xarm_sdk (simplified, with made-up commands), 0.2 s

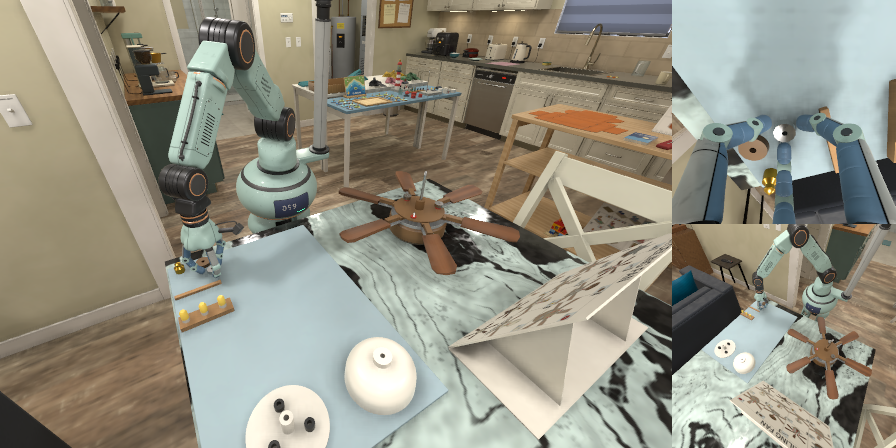R 355 -355 25, 0 0 -100, 64 -77 0, 34, tips 0 -25 147, 22 12 147, -21 13 147. Base. Camera 1032 -368 574, -71 42 -57, 51 86 0
arm.set_servo_cartesian([355.0, -355.1, 24.7, 179.8, -0.1, 39.8])
arm.set_gripper_position(202)
arm.move_thumb(0.0, -24.8, 146.7)
arm.move_index(21.5, 12.3, 146.5)
arm.move_middle(-21.5, 12.7, 146.7)
base.move(0.0, 0.0, 0.0)

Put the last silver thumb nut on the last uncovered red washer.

arm.set_servo_cartesian([354.8, -354.8, 22.5, 179.7, -0.1, 39.8])
arm.set_gripper_position(200)
arm.move_thumb(0.0, -24.4, 147.1)
arm.move_index(20.9, 12.6, 146.6)
arm.move_middle(-21.5, 12.8, 146.7)
